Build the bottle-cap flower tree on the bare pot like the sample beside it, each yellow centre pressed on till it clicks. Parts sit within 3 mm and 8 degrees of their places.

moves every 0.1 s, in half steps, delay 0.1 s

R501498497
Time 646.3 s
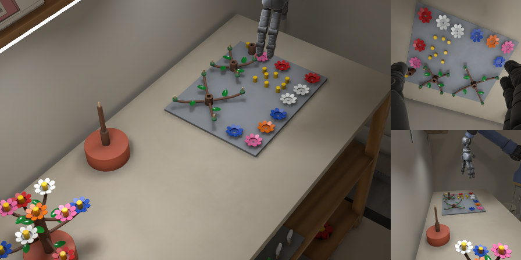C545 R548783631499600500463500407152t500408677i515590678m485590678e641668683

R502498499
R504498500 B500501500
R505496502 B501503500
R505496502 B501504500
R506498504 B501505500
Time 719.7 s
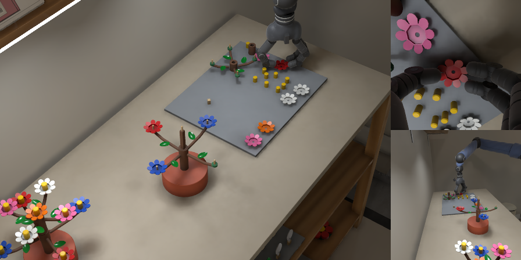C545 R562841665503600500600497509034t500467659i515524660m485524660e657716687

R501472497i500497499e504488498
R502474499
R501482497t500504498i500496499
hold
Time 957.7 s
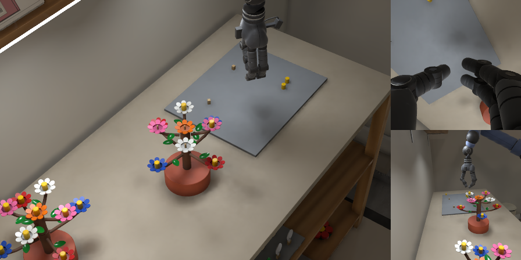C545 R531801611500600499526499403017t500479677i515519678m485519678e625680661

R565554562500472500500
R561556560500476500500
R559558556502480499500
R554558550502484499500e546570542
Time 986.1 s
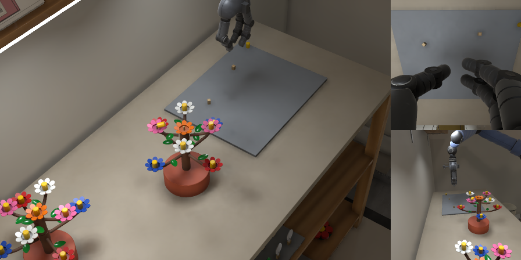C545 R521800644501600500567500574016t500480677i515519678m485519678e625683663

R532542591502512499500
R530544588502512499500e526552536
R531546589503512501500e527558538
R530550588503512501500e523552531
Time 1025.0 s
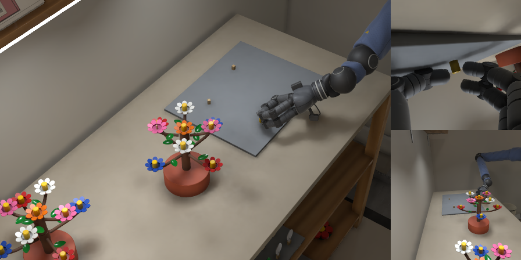C545 R539841603411546495487466407017t500479658i515519660m485519660e679760692

R503484496t500495500
R503478496t500499500
R503474496t500502500
R505472496501498497500t500503500
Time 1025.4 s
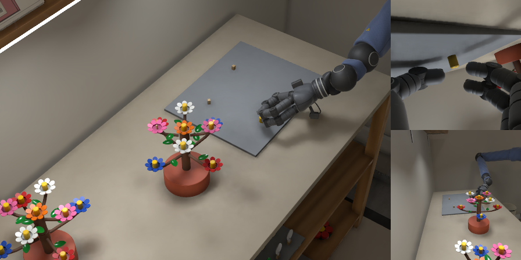C545 R540838603411546495487466407028t500472659i515524660m485523660e681759692

R505472496501494493500
R502474495502490486500
R501482497503484479500
R500488500504482471500
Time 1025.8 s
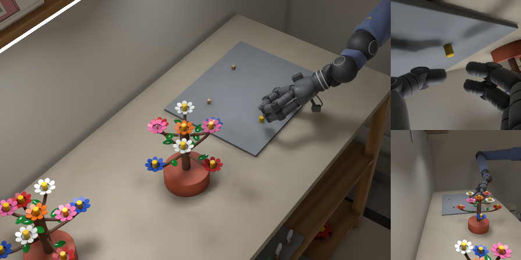C545 R540833602414550492490467406026t500475659i515524660m485523660e683753692

R501488502505480469500e471440500
R500486500507480468500
R497486499507480468500
R497488499510480469500
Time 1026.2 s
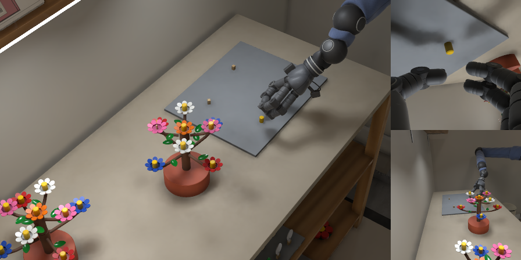C545 R540831603428567482497472404026t500475659i515524660m485523660e677742692

R497486499510478469500
R498486496511478471500
R497486495512480470500
R497488495515480471500
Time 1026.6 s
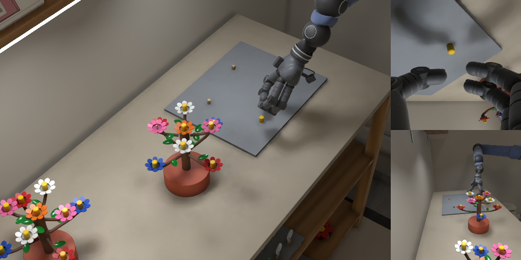C545 R540829603447582477507477403026t500475659i515524660m485523660e665731691

R496488495516478473500
R496488495516478473500e418442472
R497488493516480473500
R497488493515482475500
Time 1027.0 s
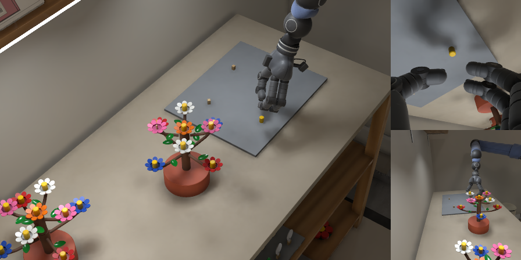C545 R540827603468593480519485403026t500475659i515524660m485523660e648719686

R497490495516482477500
R497490495516484482500
R497492493515486484500
R497494495513488485500
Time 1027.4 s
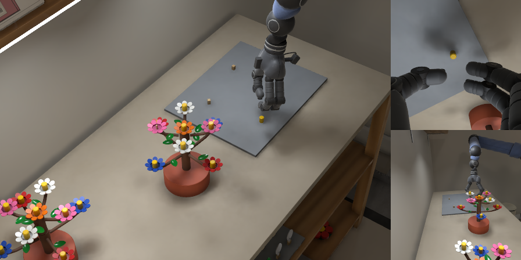C545 R540825602486598487529492405026t500475659i515524660m485523660e632709678

R497492495511488486500
R497492495508490489500
R498494496507492492500
R499494498508494494500
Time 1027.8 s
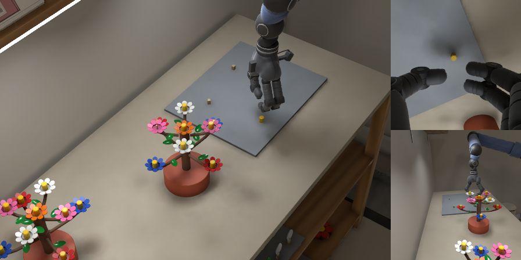C545 R539824602497600494537496407026t500475659i515524660m485523660e622704672

R496496497506496495500
R496498497
R498498496
hold
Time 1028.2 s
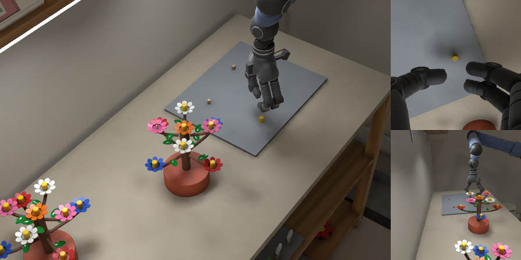C545 R539824602501600498540498408026t500475659i515524660m485523660e617702668

hold
Rt500499501i500501501m500501501
Rt500489509i500511509m500511509
Rt500470518i500533519m500534519
Rt500446518i500551518m500551518
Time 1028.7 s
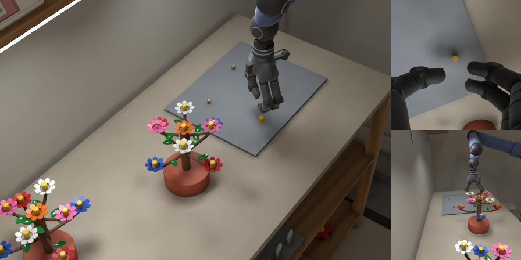C545 R538824602501600498540498408036t500470664i515529665m485529665e617702668

Rt500449510i500555508m500555508
Rt500465502i500537500m500537500
Rt500481497
Ri500506499m500506499
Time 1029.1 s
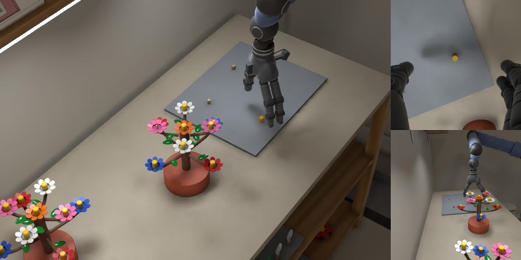C545 R539824602501600498540498408150t500414679i515587679m485587679e617702668

hold
Rt500505499i500494500m500494500
Rt500512500i500488500m500488500
R501498497i500489500
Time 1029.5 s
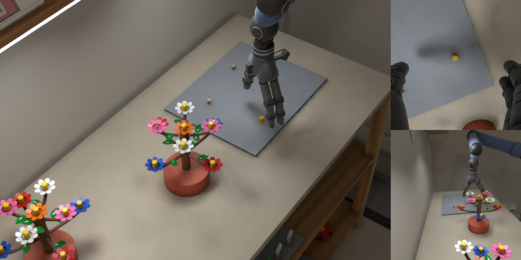C545 R539824602501600498540498408151t500412677i515586679m485586679e617702668

Rt500510499i500490499m500490499
Rt500507499i500489499m500490499
Rt500506500i500489500m500489500
Rt500506500i500488500m500488500
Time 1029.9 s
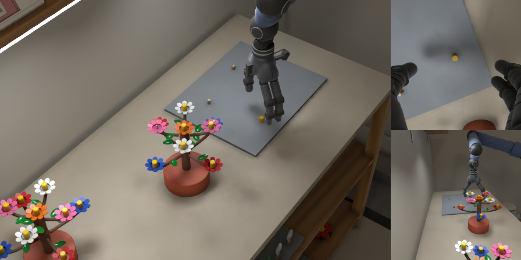C545 R538824602501600498540498408124t500425676i515571678m485572678e617702668

Rt500506500i500488500m500488500
Rt500507500i500488500m500488500
Rt500508500i500488500m500488500
Rt500509500i500488500m500488500
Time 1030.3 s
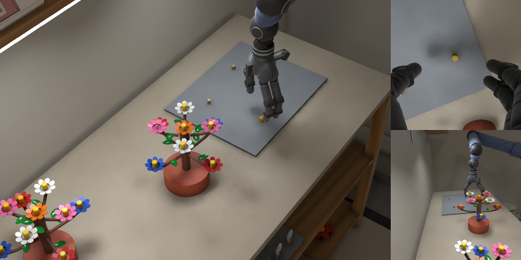C545 R538824602500600498540498408103t500432677i515558678m485558678e617702668

Rt500509500i500488500m500488500
Rt500509500i500488500m500488500
Rt500509500i500488500m500488500
Rt500509500i500488500m500488500
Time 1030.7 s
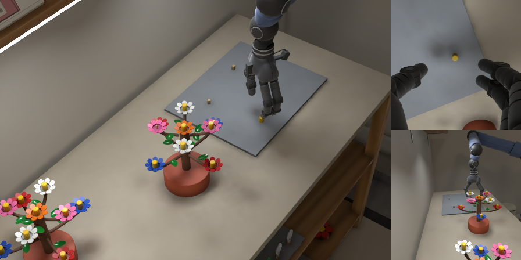C545 R538824602501600498540498408078t500443677i515544678m485544678e617702668

Rt500510500i500488500m500488500
Rt500512500i500488500m500488500
Rt500512500i500488500m500488500
Rt500512500i500488500m500488500
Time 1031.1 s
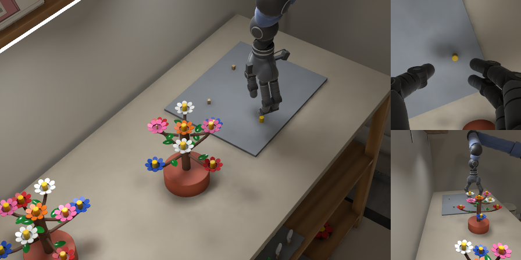C545 R538824602501600498540498408052t500455677i515530678m485530678e617702668

Rt500512500i500495500m500495500
Rt500512500i500495500m500494500
Rt500513500i500497500
Rt500509500i500499500m500499500
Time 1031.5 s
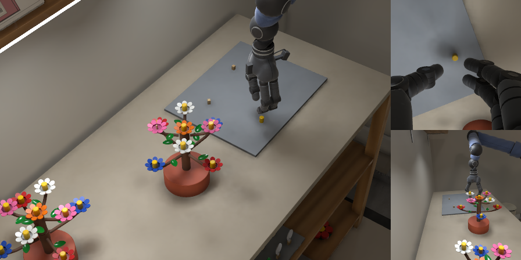C545 R538824602501600498540498408032t500468677i515522678m485522678e617702668

Rt500502499i500496499m500496499
Rt500504500i500499500m500499500
Rt500503499i500498499m500498499
Rt500500501i500500501m500500501
Rt500501500i500499500m500499500
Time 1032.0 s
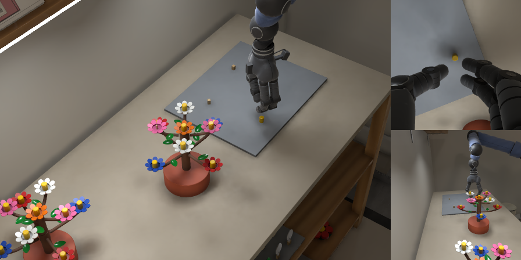C545 R538824602500600498540498408019t500477676i515519678m485519678e617702668

R501498497t500502500i500498500m500498500
R501500497i500500499m500501500
Rt500502500i500501500m500501500e499498498
R501502497
R501502497
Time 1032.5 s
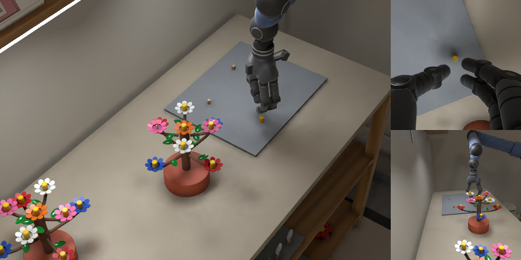C545 R538824602500600498540498408016t500479676i515519678m485519678e616702668

R501502497
R499502498
R499502498500498500500
R501502497
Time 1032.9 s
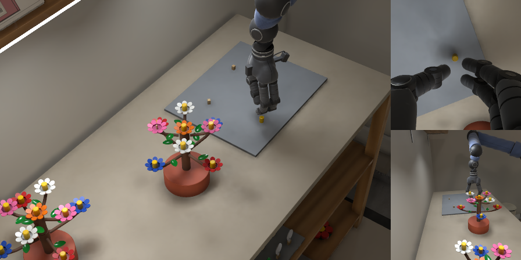C545 R538826602501600498540498408017t500480677i515519678m485519678e616702668

R501500497502498499500
R501498497502496499500
hold
R501498497501498502500
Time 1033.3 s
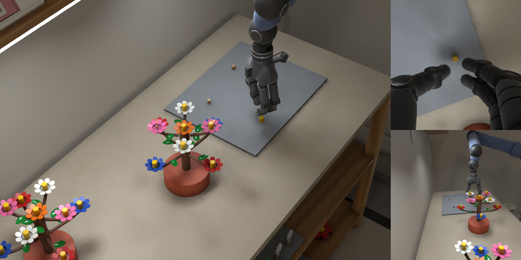C545 R538826602501600498542498409017t500480677i515519678m485519678e615702667

R501500497501496502500
R501500497500496500500
R501498497500496500500
R499498498500496500500
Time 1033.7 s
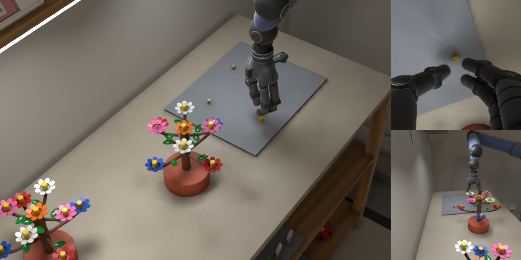C545 R538827602501600498544498410017t500480677i515519678m485519678e615702668

R501498497500496500500
R501500497500496500500
R501500497500496500500
R501500497
